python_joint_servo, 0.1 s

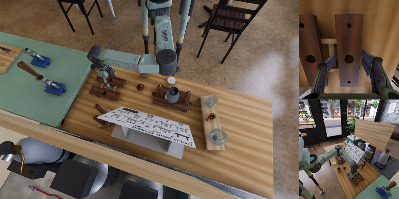R joints -28 94 93 118 89 86 -2, 597 -219 27, 0 1 -100, -100 -4 -1, 73. Torso joints 582. Base. Camera 968 213 843, -36 -15 -92, -32 95 -3
arm.servo_j([-0.490, 1.634, 1.627, 2.062, 1.546, 1.497, -0.038])
arm.gripper.move(0.073)
torso.move(0.582)
base.move(0.000, 0.000, 0.000)

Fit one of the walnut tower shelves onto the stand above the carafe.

arm.servo_j([-0.490, 1.636, 1.629, 2.064, 1.550, 1.496, -0.041])
arm.gripper.move(0.048)
